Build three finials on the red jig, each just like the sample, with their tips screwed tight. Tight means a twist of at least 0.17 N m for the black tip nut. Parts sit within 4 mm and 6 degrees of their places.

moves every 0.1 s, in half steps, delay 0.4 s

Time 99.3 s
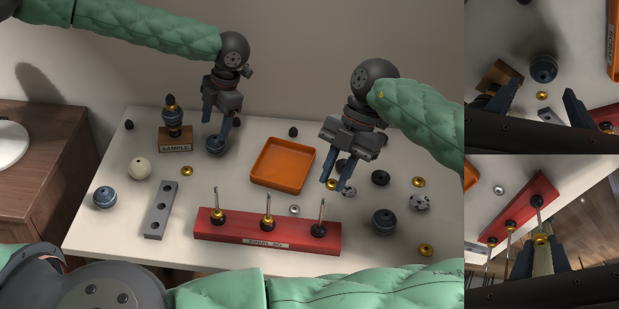C545 R547684412468587462576500435025e602615313 L486708479478597485557500418070e381606467

R480500478
R483502480
R486504487
R492506492
R495506495
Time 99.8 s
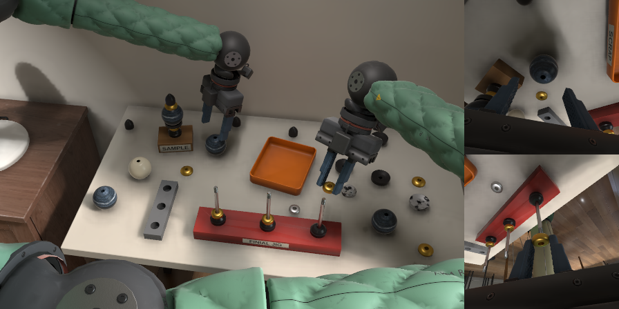C545 R545685409468587462576500435025e603614312 L486708479478597485557500418070e381606467

R497506497
R498506499
R498506499
R498506499
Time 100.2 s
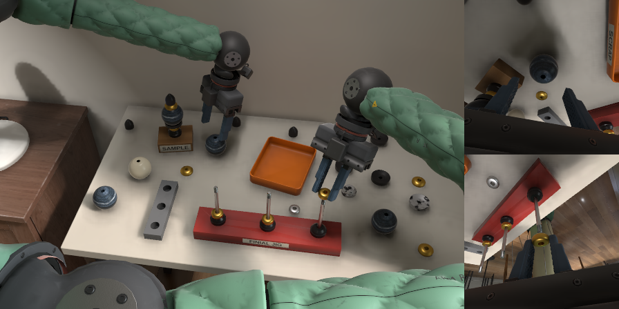C545 R543687407468587462576500435025e603615311 L486708479478597485557500418070e381606467

R498506499
hold
hold
hold
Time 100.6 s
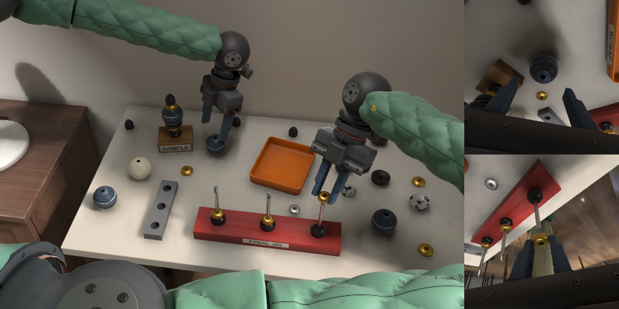C545 R543689407468587462576500435025e603615311 L486708479478597485557500418070e381606467

R498522499
R498550499
R498568499
R498572500e497518530 L498498499
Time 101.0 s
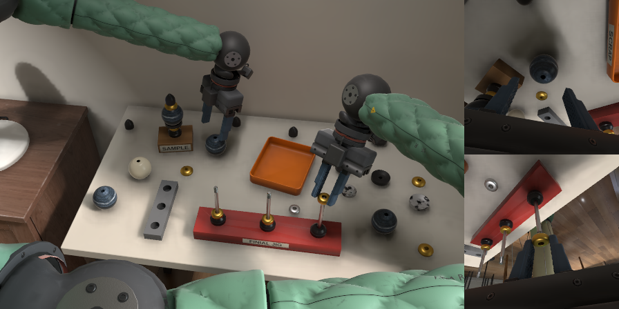C545 R543690407468587462576500435025e603616311 L486708479478597485557500418070e381606467

R498568499e497514530
R498552499
R497534497
R497516497
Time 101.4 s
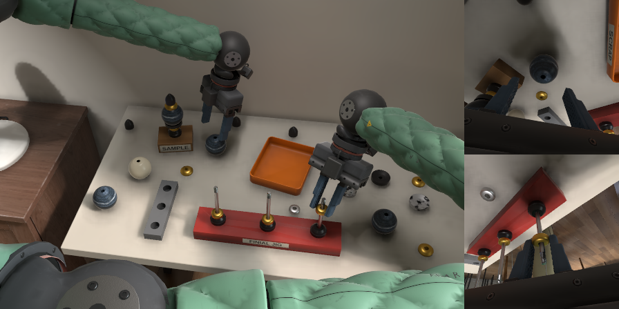C545 R543701407468586461576500435025e602618313 L486708479478597485557500418070e381606467

R498502499
hold
hold
R498496499500500500515
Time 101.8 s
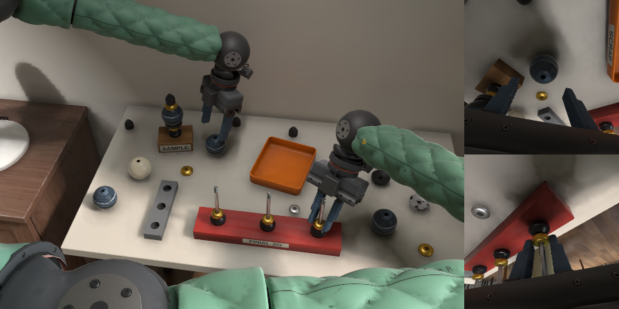C545 R543712407468586462576500435025e602621316 L486708479478597485557500418070e381606467

hold
hold
hold
R506490509502500500500
R521478526503500497500
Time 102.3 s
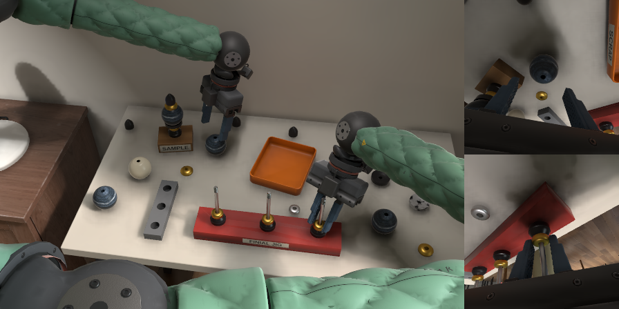C545 R543712407468587462576500435033e602621316 L486708479478597485557500418070e381606467

R543476547508502492500
R564488568515506486500
R577500578520508483500e495492538
R582506581522508480500e494496541
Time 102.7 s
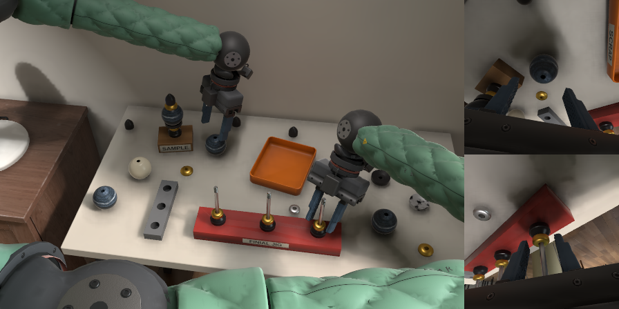C545 R544712408468587462576500435040e602621316 L486708479478597485557500418070e381606467

R584508582523506478519e494500541
R584510580523506476500e493506539
R584510580523508476500e492508543
R582508581523508478500e491502548
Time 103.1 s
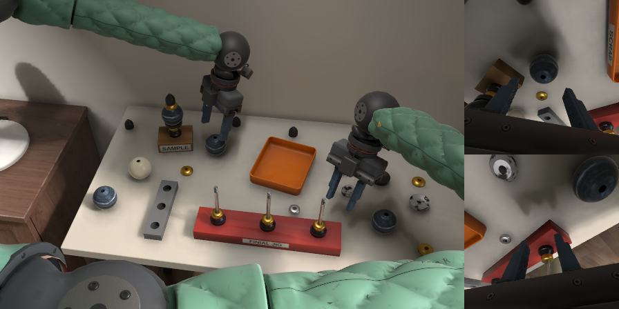C545 R558710423475593473573500432040e602619319 L486708479478597485557500418070e381606467

R576506574521506478500
R563504561518506481500
R538502538511504487500
R516500517
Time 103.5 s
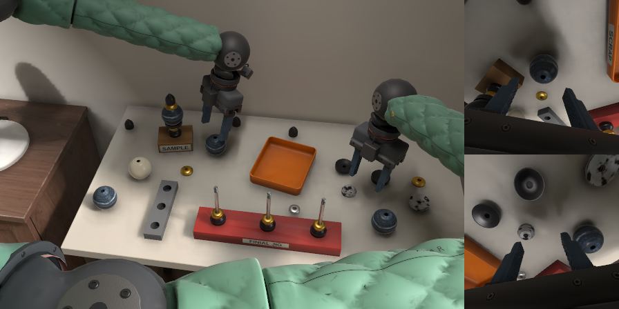C545 R576712440489599489570500428059e601619325 L486708479478597485557500418070e381606467

hold
hold
hold
hold
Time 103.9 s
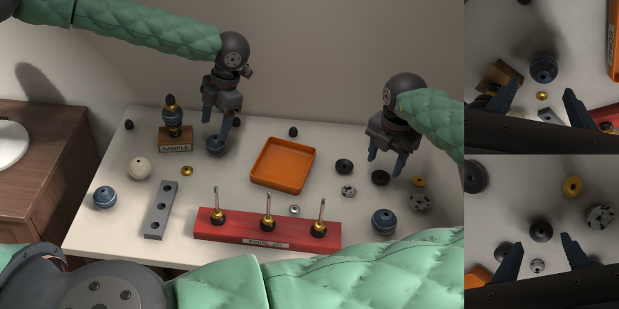C545 R588714451499600499567500426059e600619330 L486708479478597485557500418070e381606467

R498518499
R497538497
R495548497
R496538499
R498524499
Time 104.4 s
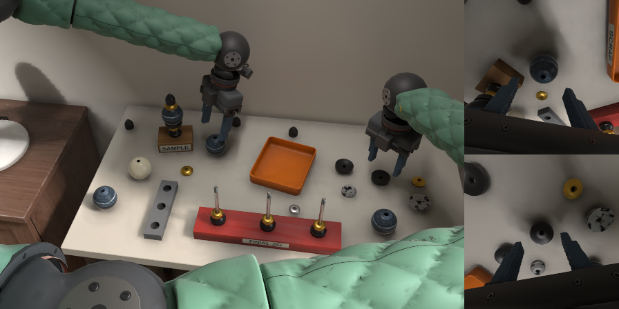C545 R588714451500600500567500426059e600619330 L486708479478597485557500418070e381606467

R499510496
hold
hold
R498496499502500500475
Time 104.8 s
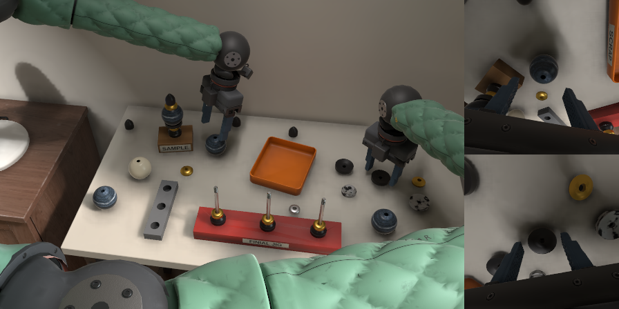C545 R587722451500600500567500426059e599622332 L486708479478597485557500418070e381606467

hold
hold
hold
hold
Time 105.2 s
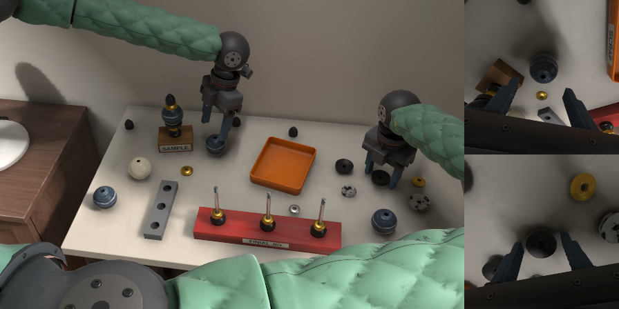C545 R587725451500600500567500426059e599623332 L486708479478597485557500418070e381606467

hold
hold
hold
R495470495
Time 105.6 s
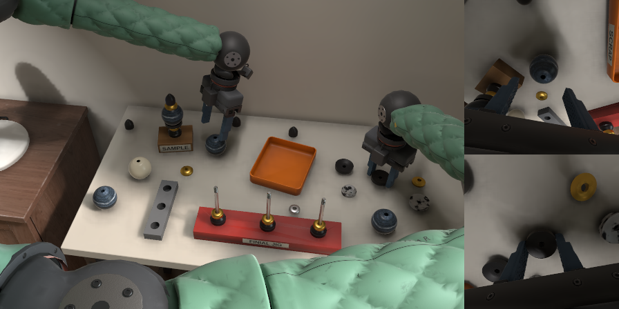C545 R587725451500600500567500426043e599623332 L486708479478597485557500418070e381606467

R486444487
R465430466e505476480
R443432446
R432432434
R430436433
R430438435
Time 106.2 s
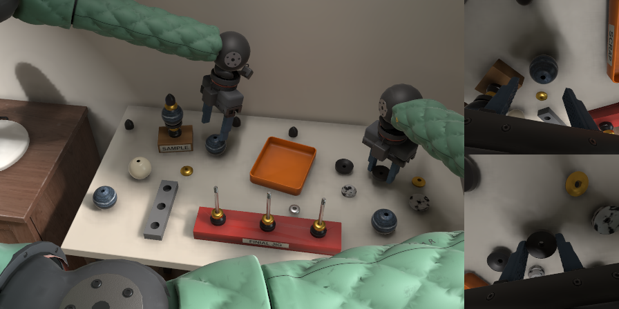C545 R586718449500600501567500426043e600622330 L486708479478597485557500418070e381606467

R430436433
R432440432
R430436433
R430438435e500490473
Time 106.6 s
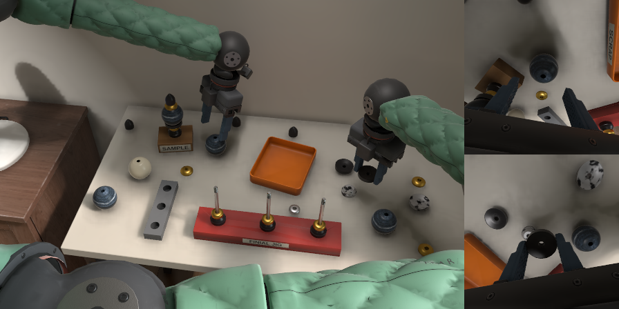C545 R572705436501600501567500426043e602617318 L486708479478597485557500418070e381606467

R430438433e500488473
R440446443e498490484
R453458454
R473478476
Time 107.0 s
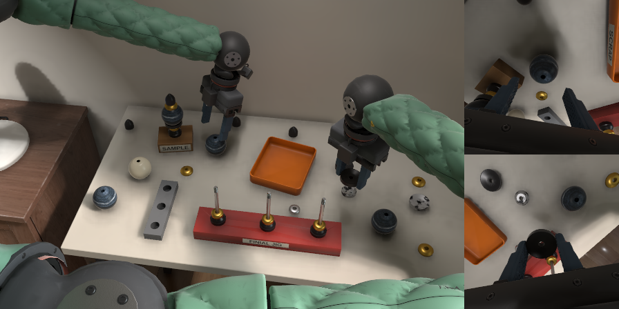C545 R561695424500600501567500426043e603615307 L486708479478597485557500418070e381606467

R490496492
R498504499
R500504500
hold
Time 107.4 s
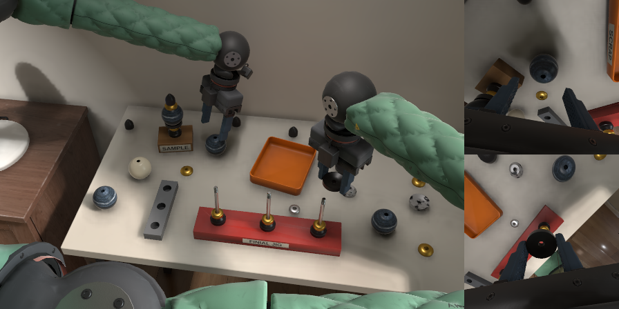C545 R548683412500600501567500426043e603613299 L486708479478597485557500418070e381606467

R498498499
hold
hold
hold
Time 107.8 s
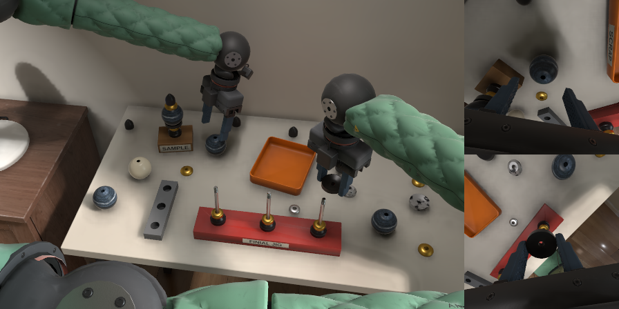C545 R548685412500600500567500426043e603613299 L486708479478597485557500418070e381606467

R490496492
R482498486
R479500483
R481502482
R486504487
R490504492
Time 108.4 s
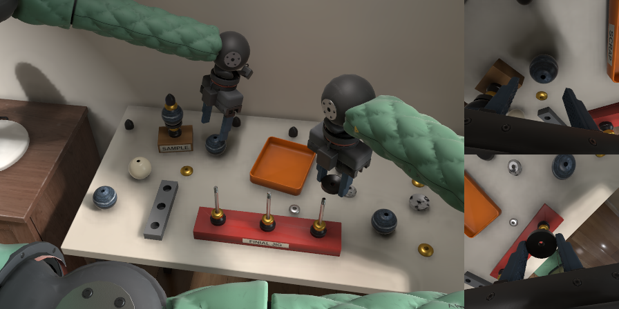C545 R548685412500600500567500426043e603613299 L486708479478597485557500418070e381606467

R495504497
R498506499
R498506499
R498506499
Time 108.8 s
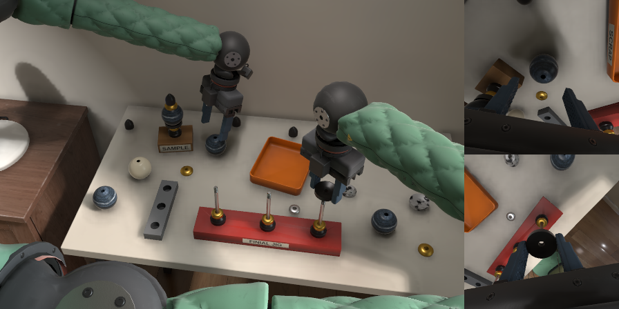C545 R544686408500600501567500426043e603614297 L486708479478597485557500418070e381606467

R498506499
R498506499
hold
R498498499
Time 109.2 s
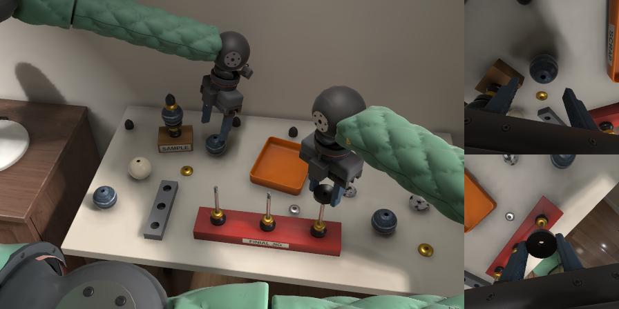C545 R544688408500600500567500426043e603614298 L486708479478597485557500418070e381606467

hold
hold
R498520499
R498544499
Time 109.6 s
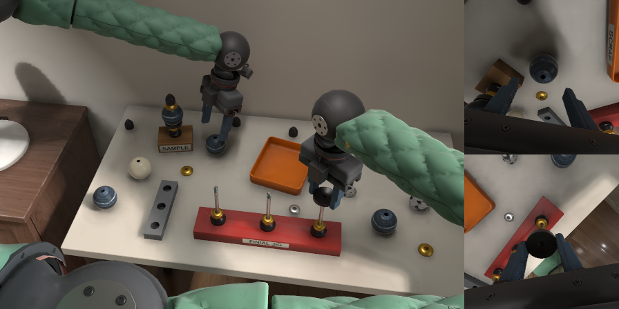C545 R544690408500600500567500426043e603615298 L486708479478597485557500418070e381606467

R498560499
R497562497
R497558497e499512527
R496542499e499506527
R496526499
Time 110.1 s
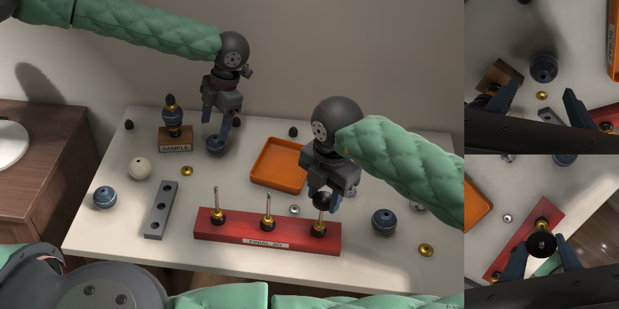C545 R544695408500600500567500426043e603616299 L486708479478597485557500418070e381606467

R498512499
hold
hold
hold
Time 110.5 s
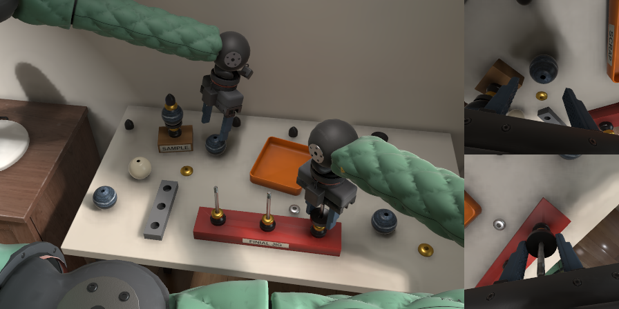C545 R544706408500600500567500426043e603618302 L486708479478597485557500418070e381606467

R498498499500500500516
hold
hold
R498496499
R498482500
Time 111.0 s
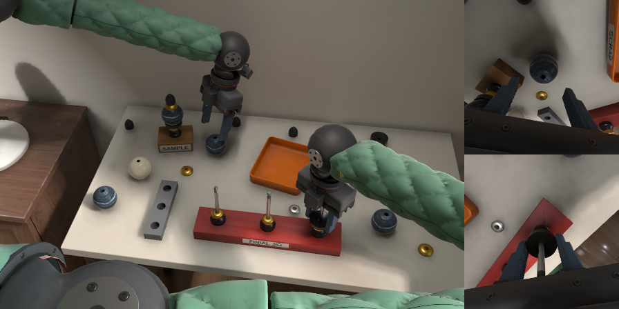C545 R544709408500600500567500426043e603618302 L486708479478597485557500418070e381606467

R501460506
R514450523501500498500
R531454550504500493500
R545472573506500492500
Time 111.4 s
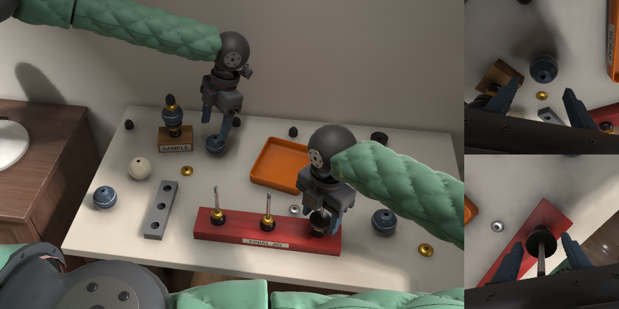C545 R544709408500600500567500426059e603618302 L486708479478597485557500418070e381606467

R554496584508500492500e497496563
R557512587508500492500e496496567
R556514585508500490500
R554512583508500490500
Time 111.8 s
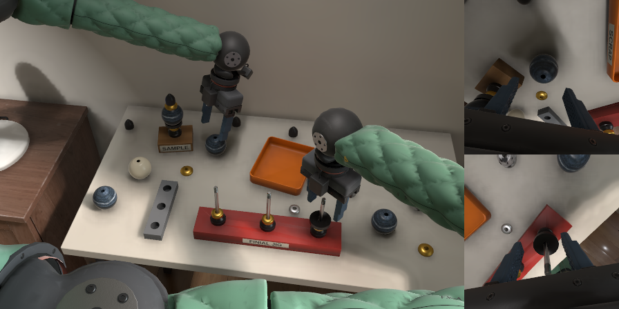C545 R546702411501600501567500426059e603617303 L486708479478597485557500418070e381606467

R554510583508500490500
R555512587510500491500
R555514587510500491500e487504573
R554514585508500492500
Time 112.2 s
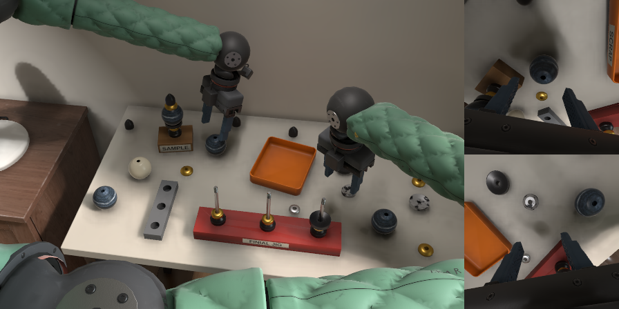C545 R559703432508599507567500426059e602616314 L486708479478596485557500418070e381606467

R556512585508500490500
R556512585508500490500
R556512585510500489500
R554512585510500491500
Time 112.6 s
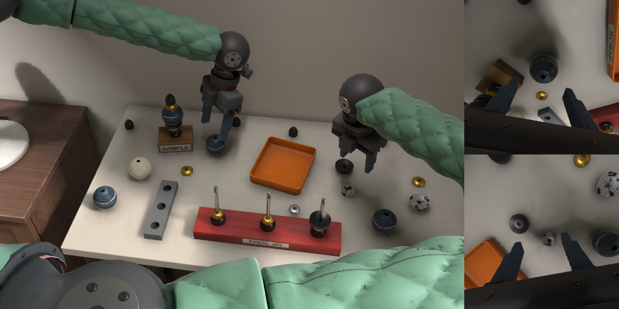C545 R570706448513599512567500426059e601617326 L486708479478597485557500418070e381606467

R554514583510500491500e473518581
R547510575508500492500e472516577
R540506562506500492500e473514566
R524502539505500495500
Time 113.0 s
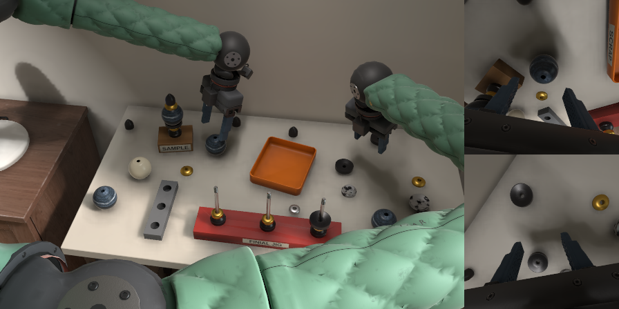C545 R583710468519597517567500426059e597618339 L486708479478597485557500418070e381606467

R510498516
R500496500501500498500
hold
hold
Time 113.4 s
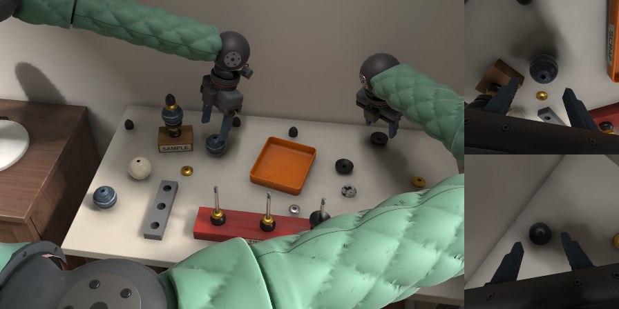C545 R594713484524595522567500426059e593620351 L486708479478597485557500418070e381606467

R498518499
R497540497
R497548495
R497538497
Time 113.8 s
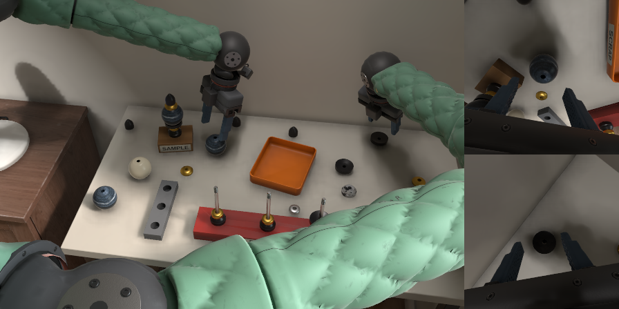C545 R595713486525594523567500426059e593620353 L486708479478597485557500418070e381606467

R495524497
R495510497
R496500499
hold
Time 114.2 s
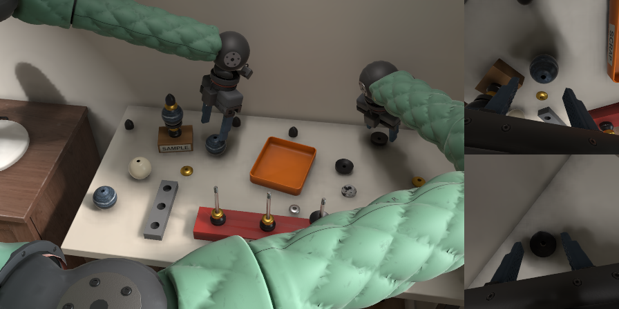C545 R595720486525594523567500426059e592623354 L486708479478597485557500418070e381606467

R498496499500500500475
R498496499
hold
hold
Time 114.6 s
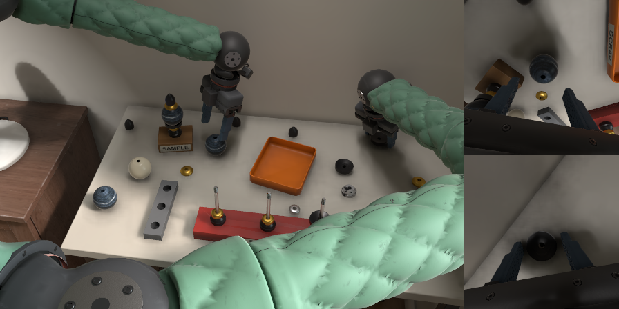C545 R595724486525594523567500426059e592625354 L486708479478597485557500418070e381606467

hold
hold
hold
hold
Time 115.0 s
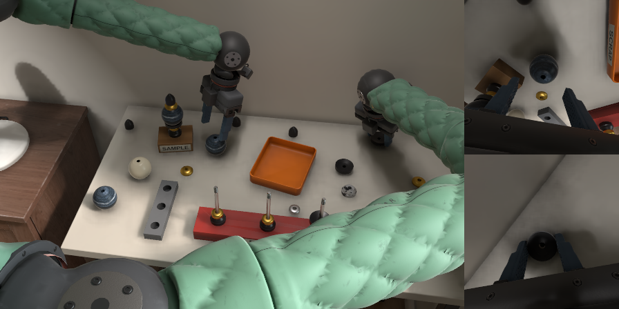C545 R595724486525594523567500426043e592625355 L486708479478597485557500418070e381606467

R498494499
hold
R497492497
hold
R498494499
R498492499
R495470497
R489444490500502500500
R472428472500506500500
R453430452500508500500
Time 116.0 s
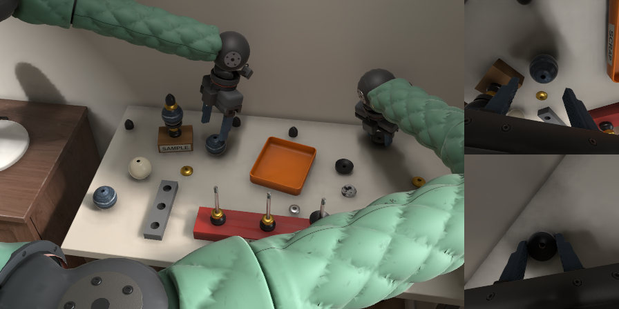C545 R595724486525594523567500426043e592625354 L486708479478597485557500418070e381606467

R437442437500510500500e512478472
R429458431500510500500 Le517510496
R427466430498510500500
R424466426498512500500
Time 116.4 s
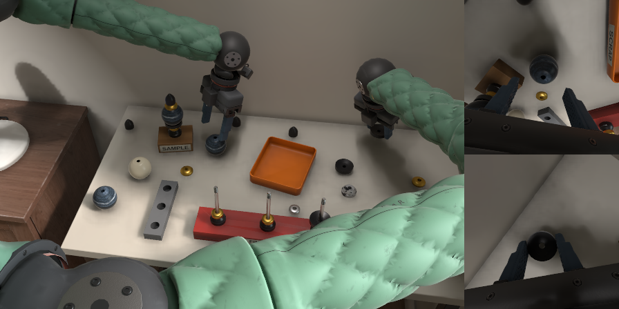C545 R592715484526594522566500425043e593621351 L486708479478597485557500418070e381606467

R424470426498512500500
R424468428498512500500
R422466427498512500500
R422466425500512500500
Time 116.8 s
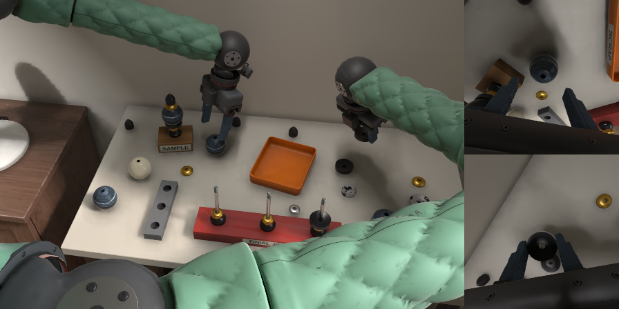C545 R577705468527594521560500420043e597616341 L486708479478597485557500418070e382605467

R424466426500510500500
R424468426498510500500e502494491
R422466427498512500500e501494496
R424468428498512500500e500496500
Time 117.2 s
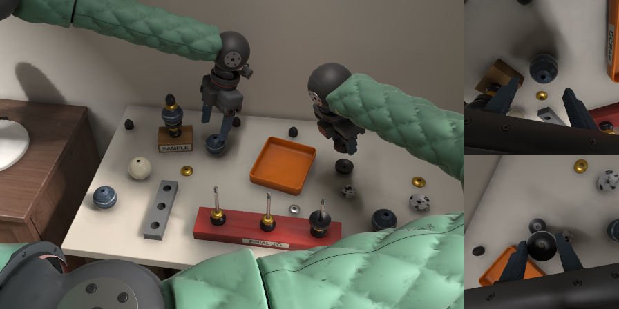C545 R561698453529594518552500415043e599615333 L486708479478597485557500418070e382605467

R424468426498512500500e499498502
R424466426500512500500e499490504
R423468424500512500500
R424466428498512500500
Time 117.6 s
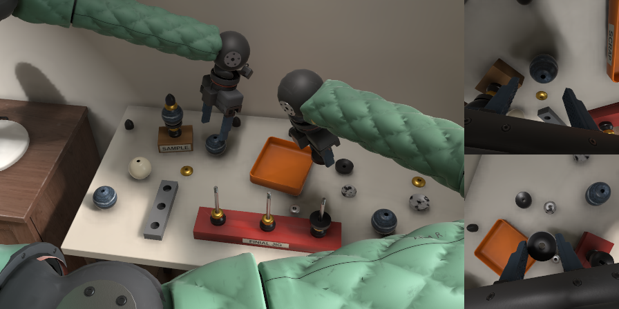C545 R546692438530594516545500411043e600613329 L486708479478597485557500418070e382605467

R433474438498510500500
R447478451498508500500
R470490470
R491500490
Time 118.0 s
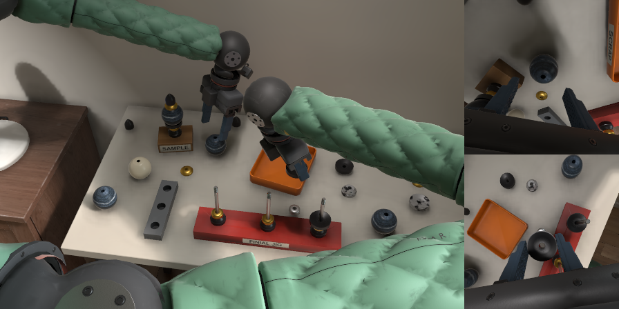C545 R531685423532594514538501407043e600611327 L486708479478597485557500418070e382605467

R501504498
R502502500
R500500498
hold
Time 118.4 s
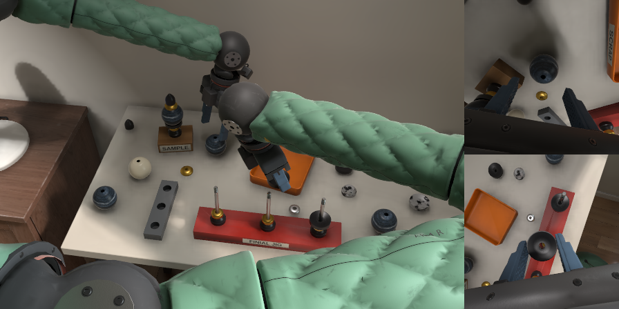C545 R522682415532594511534500406043e600611329 L486708479478597485557500418070e382605467

R498498499
hold
hold
hold
hold
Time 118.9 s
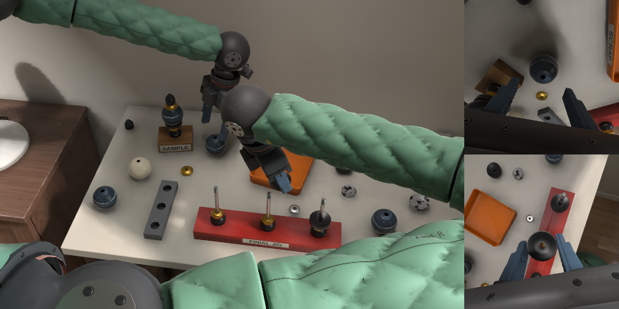C545 R523683415532594511534500406043e600611329 L486708479478597485557500418070e382605467

hold
hold
R498498499
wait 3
R486498495
R477498491
R473500490
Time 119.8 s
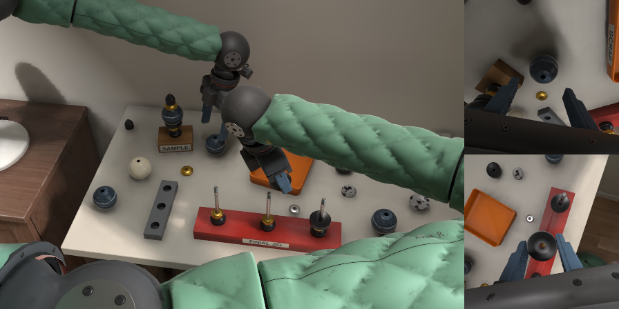C545 R523684415532594511534500406043e600612329 L486708479478597485557500418070e382605467

R473502490
R480504493
R486504495
R493506498e498500509
R498506499
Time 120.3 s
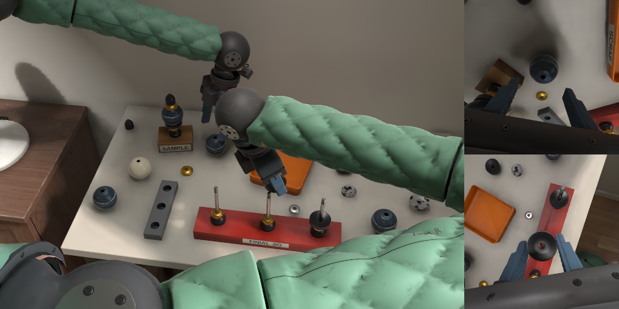C545 R520684414532594511534500406043e600612331 L486708479478597485557500418070e382605467

R498504499
R497506497
R498506499
R498506499
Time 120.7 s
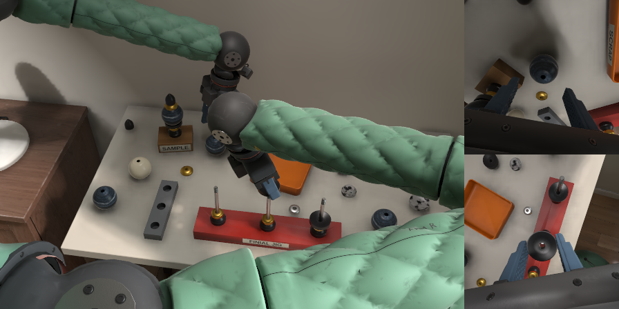C545 R517686413532594511534500406043e599612333 L486708479478597485557500418070e382605467

hold
R498504499
R498504499500500500500
hold
